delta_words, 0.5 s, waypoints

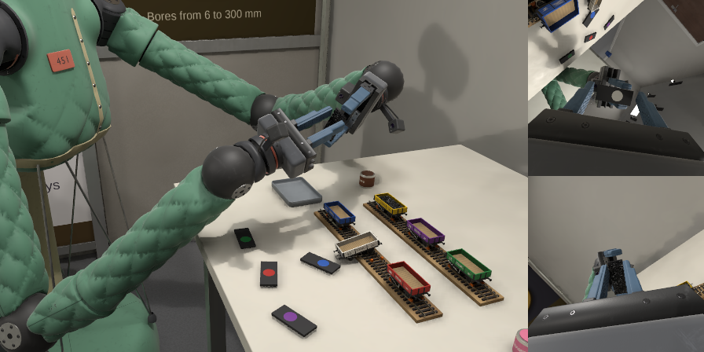R 121 271 845, 84 -29 46, 54 50 -68, 26. L 138 285 865, -54 18 -82, 31 -87 -39, 75. Camera 471, 0 41 91, 100 -1 0

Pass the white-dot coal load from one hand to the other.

R left 11 down 2 near 10 tipnear 1 tipleft 1 close 4 L right 10 down 2 away 14 tipaway 0
